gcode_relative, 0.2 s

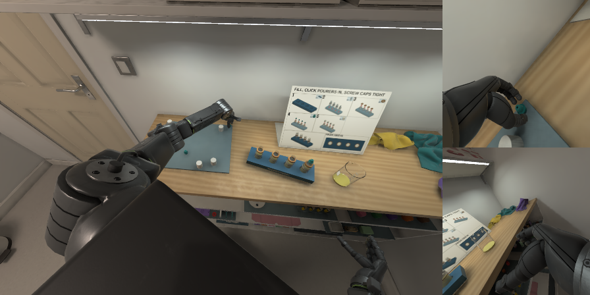R 411 -272 919, 77 54 -34, 57 -82 -1, 81, tips 13 -10 103, 18 89 104, 4 90 105, -11 90 102, -24 88 86. L 653 374 879, 1 0 -100, -95 -31 -1, 27, tips 12 -20 105, 20 -59 106, 5 -59 105, -8 -34 56, -18 -33 50. Base. Head 36 52. Camera 113 44 1473, 50 36 -79, 59 -81 0

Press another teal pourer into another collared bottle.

T2 G91 G1 X0.0 Y0.0 Z0.0 A0.0 B0.0 C0.0 S17.3
T2 M100 (thumb) 1.0 -5.9 0.0
T2 M100 (index) 0.0 6.1 0.0
T2 M100 (middle) 0.0 5.1 0.0
